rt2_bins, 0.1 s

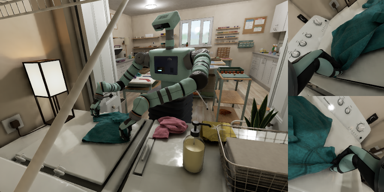R 518 -297 25, -1 0 -100, 100 4 -1, 0, tips 10 30 105, 18 38 104, 5 42 105. L 589 36 25, -1 1 -100, -83 56 1, 0, tips 13 -30 105, 18 -42 105, 4 -41 105. Base. Camera 1013 470 470, -76 -55 -35, -57 82 -6

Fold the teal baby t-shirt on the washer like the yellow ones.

0 128 128 128 128 128 128 255 128 128 128 128 128 128 128 128 128 128 128 128 128 128 128 255 128 125 126 128 130 127 128 129 128 128 128 128
